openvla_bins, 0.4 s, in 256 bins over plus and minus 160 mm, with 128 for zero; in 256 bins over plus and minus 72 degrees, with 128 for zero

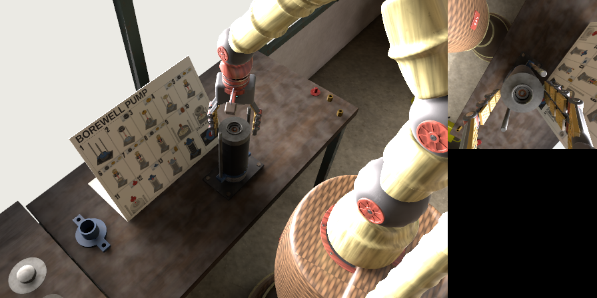R 29 -56 1077, 1 59 81, -99 -9 7, 94. Base. Camera 1060, -1 -59 -81

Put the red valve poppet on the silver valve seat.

129 113 110 128 128 128 182 128 128 128
